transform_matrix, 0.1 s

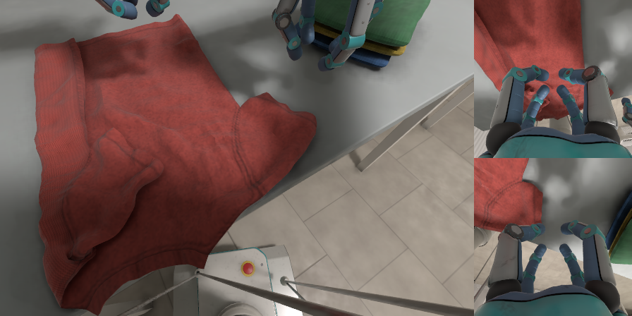R 358 -130 91, 0 -1 -100, 9 -100 1, 34, tips 0 -24 123, 24 0 123, 0 24 124, -24 0 124. L 421 59 118, 4 -2 -100, 74 -67 4, 23, tips 0 20 121, 17 0 119, 0 -17 119, -17 0 119. Base. Head -8 60. Camera 143 -9 238, 49 -7 -87, -14 -99 0
right matrix: 0.996 0.090 -0.005 0.358 0.090 -0.996 -0.005 -0.130 -0.005 0.005 -1.000 0.091; gripper: 0.034; thumb: 0.000 -0.024 0.123; index: 0.024 0.000 0.123; middle: 0.000 0.024 0.124; ring: -0.024 0.000 0.124
left matrix: 0.674 0.737 0.040 0.421 0.738 -0.674 -0.015 0.059 0.016 0.040 -0.999 0.118; gripper: 0.023; thumb: 0.000 0.020 0.121; index: 0.017 0.000 0.119; middle: 0.000 -0.017 0.119; ring: -0.017 0.000 0.119
base: 0.000 0.000 0.000
head: -0.138 1.048

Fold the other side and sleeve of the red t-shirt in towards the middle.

right matrix: 0.997 0.070 -0.008 0.354 0.070 -0.998 -0.005 -0.132 -0.008 0.005 -1.000 0.088
left matrix: 0.627 0.776 0.067 0.456 0.778 -0.628 -0.015 0.052 0.031 0.061 -0.998 0.117; gripper: 0.032; thumb: 0.000 0.024 0.123; index: 0.024 0.000 0.123; middle: 0.000 -0.024 0.123; ring: -0.024 0.000 0.123
base: 0.001 0.000 0.001
head: -0.137 1.046
